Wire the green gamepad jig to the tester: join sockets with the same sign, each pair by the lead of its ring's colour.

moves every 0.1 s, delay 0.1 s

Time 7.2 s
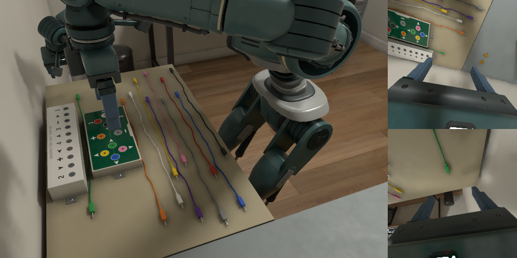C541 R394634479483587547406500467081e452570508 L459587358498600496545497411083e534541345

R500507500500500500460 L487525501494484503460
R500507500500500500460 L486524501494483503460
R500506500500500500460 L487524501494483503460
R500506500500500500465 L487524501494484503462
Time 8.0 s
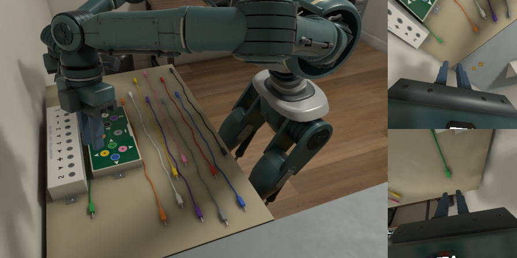C541 R394639479483587547406500467019e452573507 L448609359497597476584490446018e522546352

R500505500 L490521501494484503500e483506513
R500504500 L490521500495484503500
R500504500 L490520500495483503500
R500503500 L491520501494483502500
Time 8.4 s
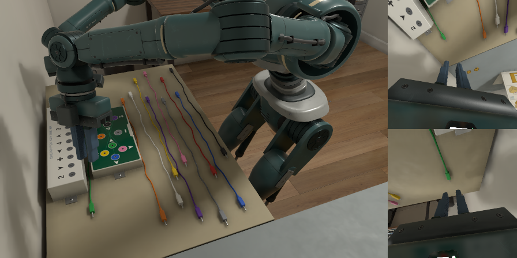C541 R394641479483587547406500467019e452574507 L444617359500595469594490467018e516548356

R500503500 L492519501494484502500
R500502500 L492518500494484503500
R501502500 L493518500494483503500
R500503500 L493518501494483503500e486521512
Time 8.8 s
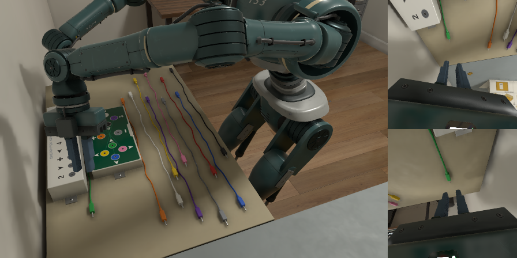C541 R394642479483587547406500467019e452575506 L440626359506592461600492496018e507555364

R500504500 L493520501494484503500
R500505499500499499500 L494522500494484503500
R500508500 L495525500494484503500
R500512500500500500500 L496529501495485503500
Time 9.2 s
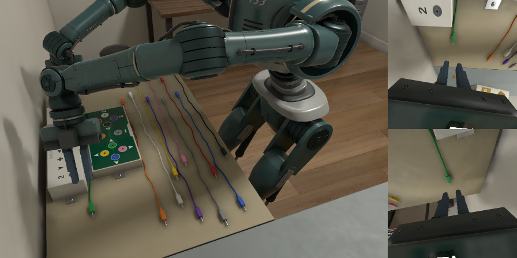C541 R394645479484587547406500466019e452576506 L437636359513588455597497522018e501565371

R500514500 L498528500496488502500e491529513
R500514500 L500523499497492501500
R500508500 L501513500
L500504500
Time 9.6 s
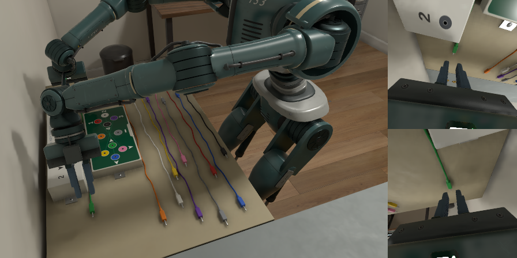C541 R394650479484587547406500466019e453579504 L437646359518587453594500535018e498575375

hold
L500500500
R500501500 L500501501
R502505501 L500507501
R503510502500501500500 L500515501500501500500
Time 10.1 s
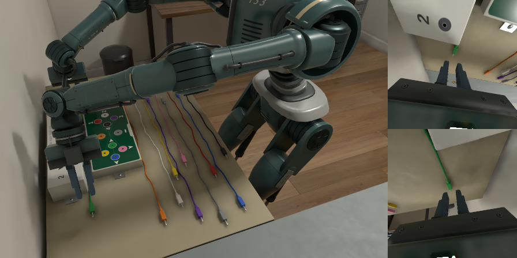C541 R394650479483587547406500466019e453579505 L437647360517587453594500535018e498575375

R502513503 L500521501
R501514502 L500523501
R500513500 L500520500
R500510500 L500516500
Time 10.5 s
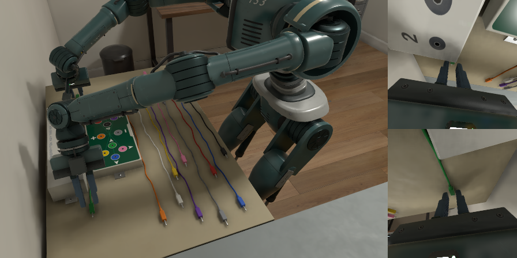C541 R395657480484587547406500467019e453583504 L437657360517587453594500534018e497582378

R500506500 L500509500
L500504500
hold
hold
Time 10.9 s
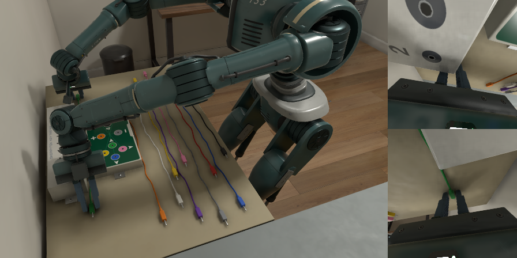C541 R395658480484587547406500467019e453584504 L437659360517587453594500534018e497584379

R500503500500500500482 L500502500500501500482
hold
hold
hold
hold
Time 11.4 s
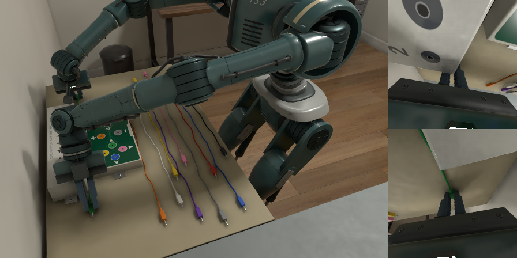C541 R395658480483586547406500467010e453584504 L437659360516587453594500533010e497583379

hold
R501492497497501499500 L499490503503499501500
R502479493492502499500 L498478508506497504500
R502468488487503499500 L499469513510496507500
R503465484484504499500 L501469519514496509500
